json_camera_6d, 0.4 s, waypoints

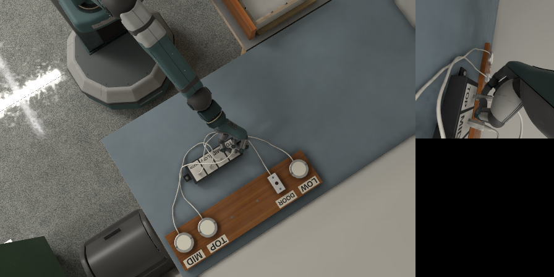R 89 51 1357, 0 83 55, 99 7 -10, 3, tips 16 31 106, 19 53 109, 7 45 62. Camera 1394, 0 -16 -99
{"arm": {"position": [0.089, 0.051, 1.357], "rotation": [0.124, -0.546, 0.828, 0.992, 0.069, -0.102], "gripper": 0.003, "thumb": [0.016, 0.031, 0.106], "index": [0.019, 0.053, 0.109], "middle": [0.007, 0.045, 0.062]}}

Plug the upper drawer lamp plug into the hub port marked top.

{"arm": {"position": [0.088, 0.051, 1.360], "rotation": [0.121, -0.549, 0.827, 0.993, 0.068, -0.101], "gripper": 0.000, "thumb": [0.017, 0.038, 0.102], "index": [0.022, 0.040, 0.100], "middle": [0.007, 0.045, 0.063]}}
